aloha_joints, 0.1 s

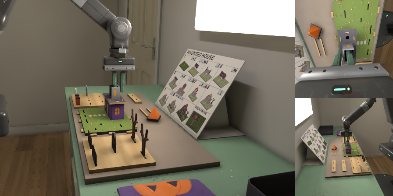R joints 8 42 86 0 52 91, 547 -139 126, 0 0 -100, -99 17 0, 16. Torso joints 477. Base. Camera 165 -1072 366, 46 85 -26, 88 -47 4
[0.147, 0.727, 1.509, -0.004, 0.904, 1.596, 0.15, 0.477, 0.000, 0.000, 0.000]

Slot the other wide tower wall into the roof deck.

[0.147, 0.708, 1.502, -0.004, 0.929, 1.597, 0.15, 0.477, 0.000, 0.000, 0.000]
